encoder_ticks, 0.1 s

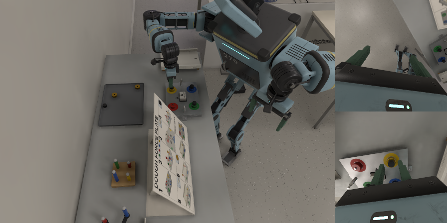R joints 118 47 -86 120 -88 93 -72, 433 -187 81, 0 0 -100, -57 -82 0, 37. L joints 10 131 33 104 130 -89 32, 435 349 287, 0 0 -100, 0 -100 0, 110. Torso joints 389. Base. Camera 1069 535 1006, -41 -48 -77, -76 66 -1
3393,2580,1064,3417,1043,3104,1229,37,2165,3540,2426,3230,3524,1037,2413,110,389,0,0,2048

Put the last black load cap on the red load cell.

3412,2607,1086,3360,1073,3133,1154,37,2164,3540,2426,3230,3524,1037,2413,110,389,0,0,2048
